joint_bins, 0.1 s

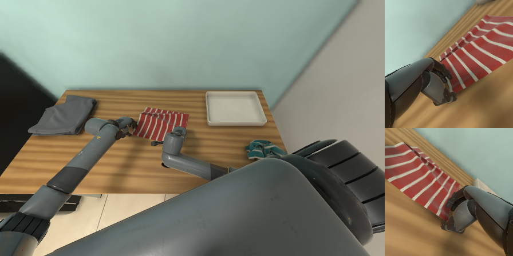R joints -1 13 -49 105 -29 -87 79, 443 -75 845, 1 0 -100, 88 -48 1, 36, tips 17 21 123, 26 73 125, 6 73 124, -15 74 121. L joints 25 41 -45 91 42 -45 8, 603 156 841, 1 -1 -100, -82 57 -1, 36, tips 17 -21 124, 26 -73 125, 6 -73 124, -15 -74 121. Torso joints 746. Base. Head -22 58. Camera 114 -26 1487, 49 -20 -85, -38 -93 0

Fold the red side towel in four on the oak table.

128 128 128 126 128 130 130 96 128 128 128 128 128 128 128 128 128 128 128 128 128 127 127 125 128 130 127 95 128 128 128 128 128 128 128 128 128 128 128 128 128 128 128 128 128 128
